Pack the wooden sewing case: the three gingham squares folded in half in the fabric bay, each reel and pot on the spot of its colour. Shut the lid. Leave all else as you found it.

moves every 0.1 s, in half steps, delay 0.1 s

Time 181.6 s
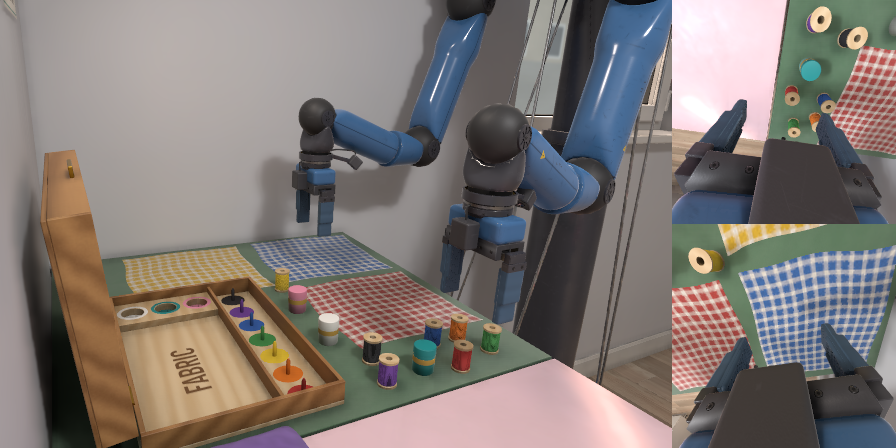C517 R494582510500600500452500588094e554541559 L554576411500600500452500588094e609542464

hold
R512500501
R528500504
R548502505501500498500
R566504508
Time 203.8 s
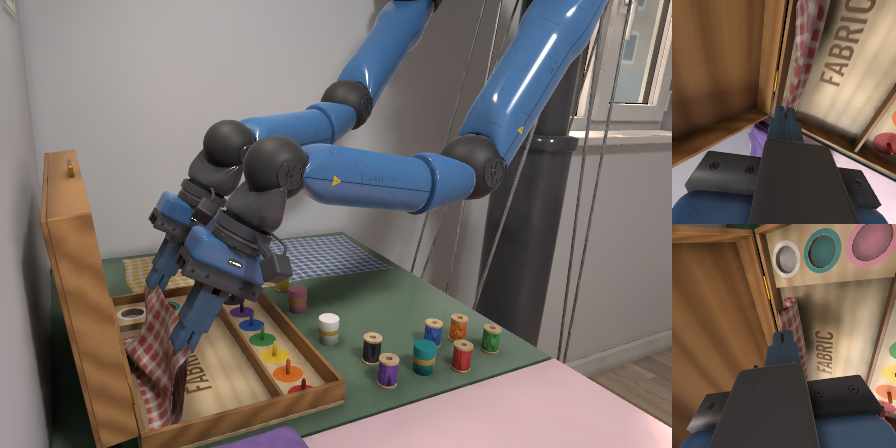C517 R441581423457587477576549542002e508517503 L463581382457587477577549541002e556534440

R523524513501500498500 L523524513503500497500
R525524515501500496500 L525524513
R525522513 L525524513501500498500
R525526513503500497500 L525526513501500496500
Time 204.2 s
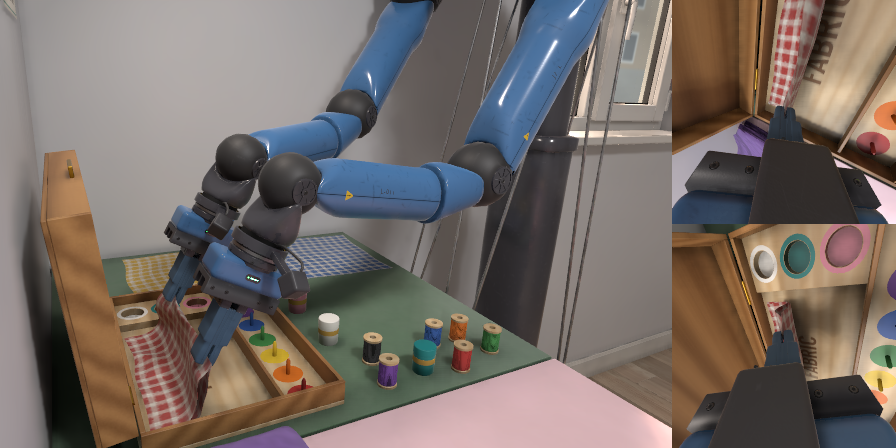C517 R446587426459589478578547543002e512522507 L468587385459588478578547542002e560537442

R523526513 L523524513
R523526513501500496500 L523526513503500497500
R523524513 L523524513
R523524513501500498500 L523522513501500498500
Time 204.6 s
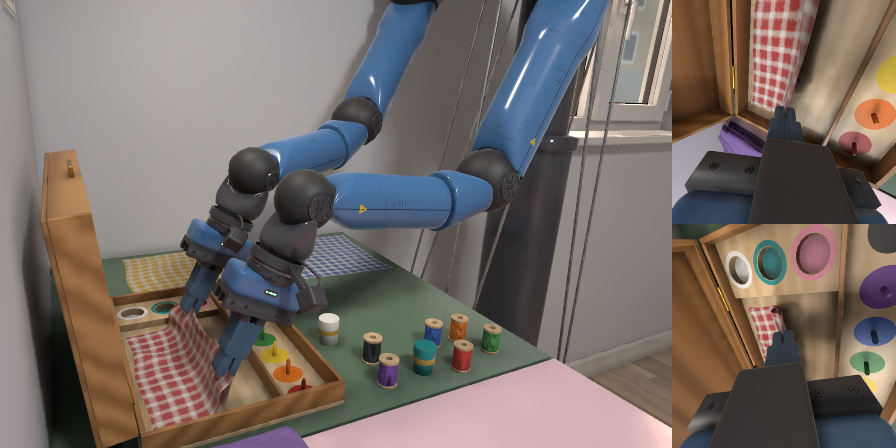C517 R450592428461590479578544543002e514524508 L473592388461590479579544543002e563538444

R521520512502500499500 L524522511501500498500
R520518512503500497500 L520518510501500496500
R514514508 L514514508
R509510505 L509510505
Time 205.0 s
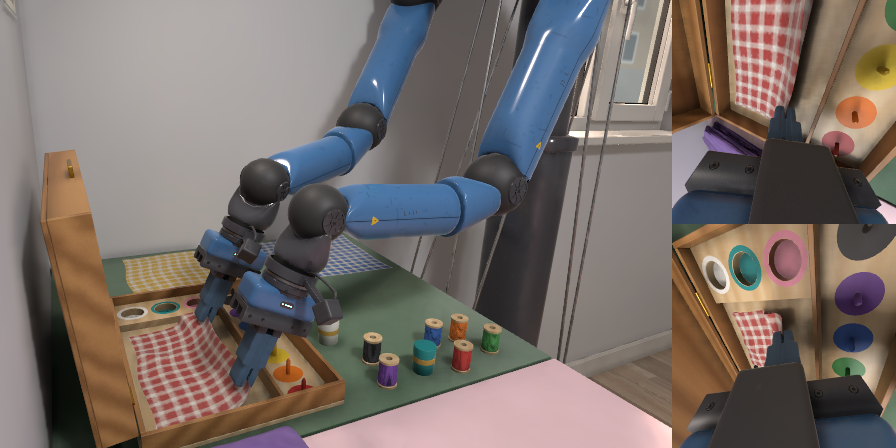C517 R456597431463591480579542544002e516527511 L478597390463591480580542543002e567540446

R506504502
hold
hold
hold
hold
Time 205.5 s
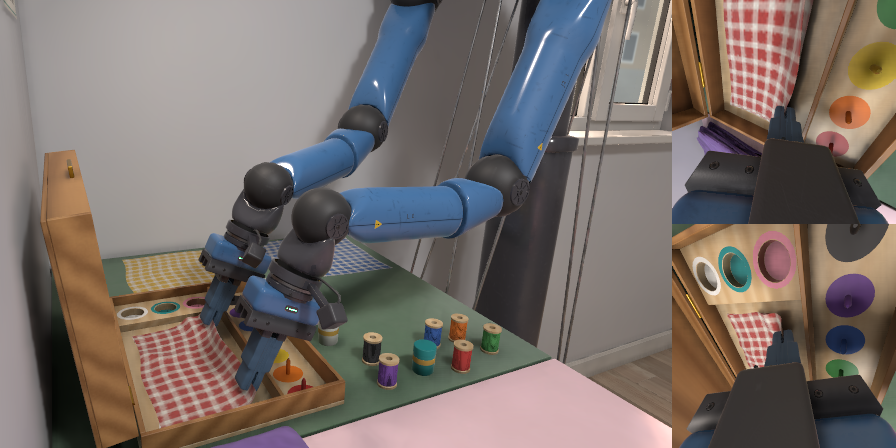C517 R457598431463591480579542544002e517528511 L479598391463591480580542543002e567541446

R500500500500500500513 L499500502500500500513
hold
hold
hold
hold
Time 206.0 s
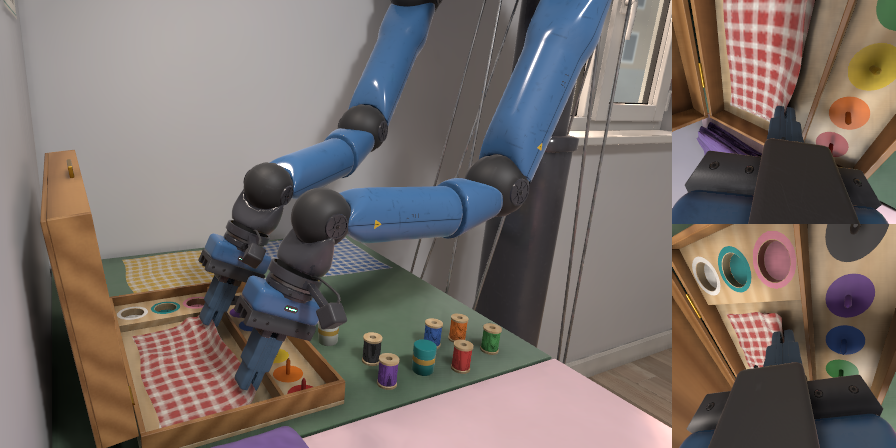C517 R456598431463591480579542544015e517528511 L478598391463591480580542543015e567541447

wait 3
R499498502 L502498501
R501490502 L504490501
R505482504 L506482502
R509472505498502499500 L507472504
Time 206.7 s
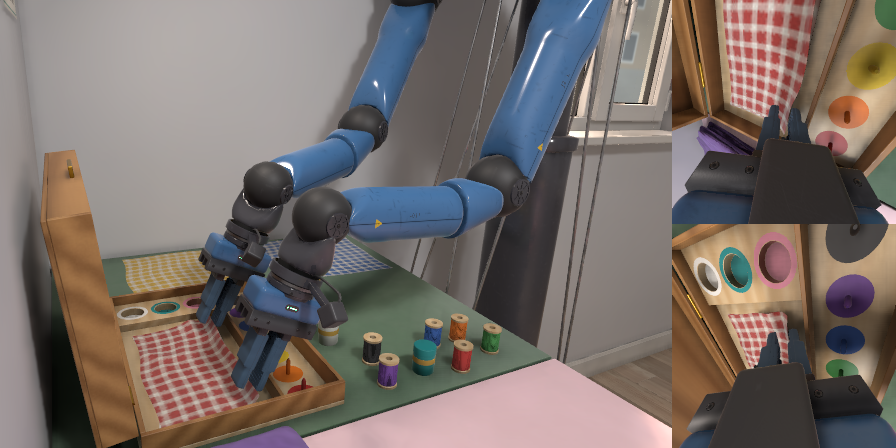C517 R457597432463591480579542544015e517529512 L479597391463591480580542543015e568541447

R510466507499502498500 L510468507502500499500
R513466512501500496500 L513466512503500497500
R514466516503500497500 L515466514501500496500
R516470517503500497500 L514470516501500496500
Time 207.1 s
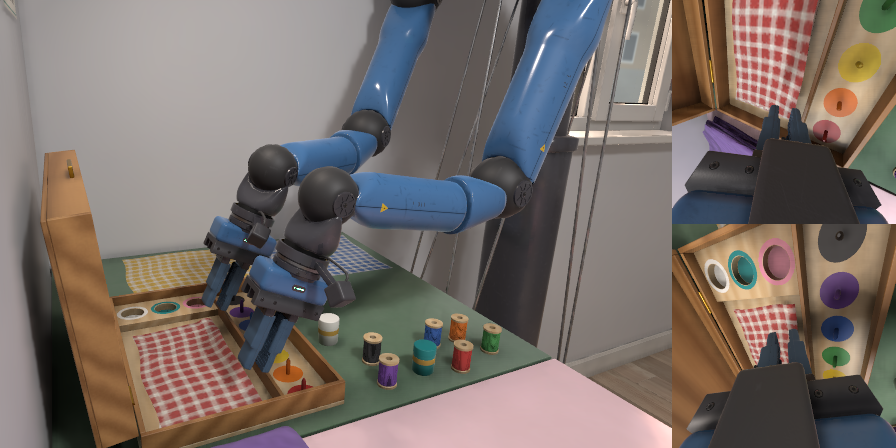C517 R459590434465591480581541543015e519532516 L481590393464591481580541543015e569542448

R514476516503500497500 L514474518504500495500
R511482513503500497500 L510480515
R507488510 L507488510
R505494505501500498500 L505494505
